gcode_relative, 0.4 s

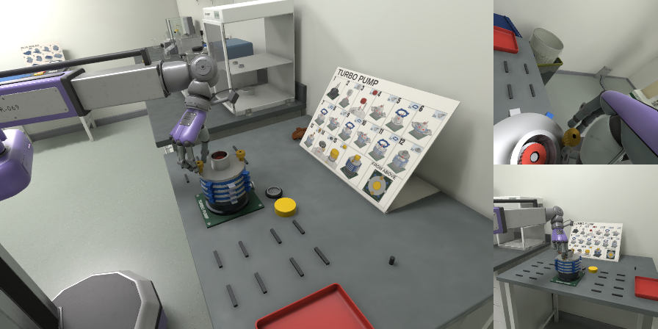R 543 -375 156, 1 0 -100, -90 -44 0, 27, tips 14 26 121, 24 68 122, 7 68 122, -8 30 73, -17 31 63. Base. Camera 359 -954 516, 41 73 -54, 83 -55 -11

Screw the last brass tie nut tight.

G91 G1 X0.2 Y-0.7 Z-0.5 A0.2 B0.0 C35.1 S28.3
M100 (thumb) -0.2 0.2 1.2
M100 (index) -1.1 0.7 0.5
M100 (ring) 0.0 1.5 4.3
M100 (little) -1.2 0.9 4.8
